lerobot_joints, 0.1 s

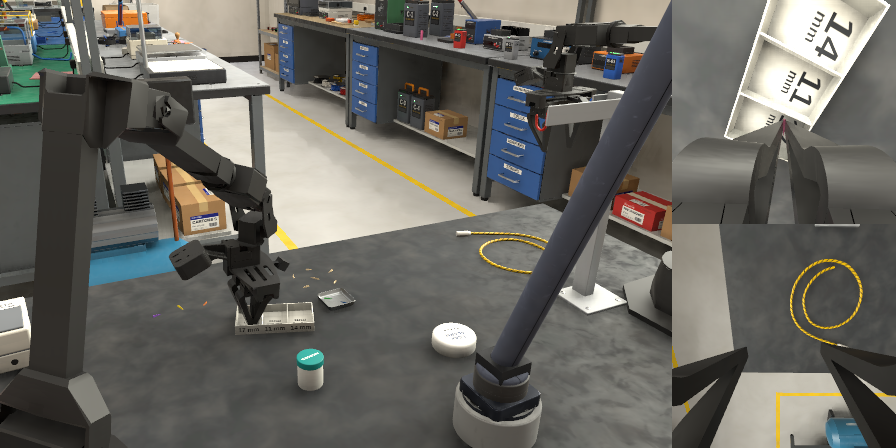R joints 0 -3 99 0 87 -1, 394 -469 198, -4 1 -100, -1 100 1, 66. L joints 47 18 107 -4 55 139, 337 193 15, 3 5 -100, -100 0 -3, 2. Camera -417 434 513, 82 -42 -40, -46 -89 1
{"right_j1.pos": 0.0, "right_j2.pos": -3.0, "right_j3.pos": 98.5, "right_j4.pos": 0.3, "right_j5.pos": 86.8, "right_j6.pos": -0.9, "right_grip.pos": 100, "left_j1.pos": 46.7, "left_j2.pos": 18.5, "left_j3.pos": 107.3, "left_j4.pos": -3.9, "left_j5.pos": 55.2, "left_j6.pos": 138.9, "left_grip.pos": 3}

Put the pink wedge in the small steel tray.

{"right_j1.pos": 0.0, "right_j2.pos": -3.0, "right_j3.pos": 98.5, "right_j4.pos": 0.3, "right_j5.pos": 86.8, "right_j6.pos": -0.9, "right_grip.pos": 100, "left_j1.pos": 46.7, "left_j2.pos": 18.5, "left_j3.pos": 107.3, "left_j4.pos": -4.0, "left_j5.pos": 55.0, "left_j6.pos": 139.0, "left_grip.pos": 26}
